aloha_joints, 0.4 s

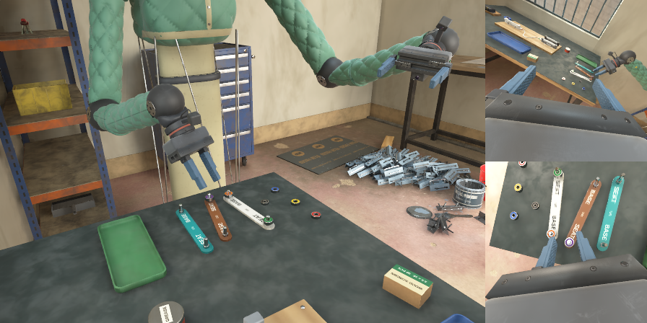R joints 8 12 -19 106 -158 75 -12, 731 -98 61, 46 33 -83, 58 -81 0, 38. L joints 13 30 6 96 96 -71 124, 790 376 269, 46 -85 -25, -86 -50 11, 110. Torso joints 878. Camera 1472 -228 433, -88 26 -40, 30 95 -4
[0.221, 0.525, 0.096, 1.676, 1.673, -1.245, 2.171, 1.00, 0.141, 0.216, -0.333, 1.851, -2.750, 1.315, -0.215, 0.34, 0.878]

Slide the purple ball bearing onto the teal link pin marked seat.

[0.222, 0.525, 0.096, 1.676, 1.673, -1.245, 2.171, 1.00, 0.139, 0.218, -0.333, 1.848, -2.749, 1.309, -0.217, 0.34, 0.878]
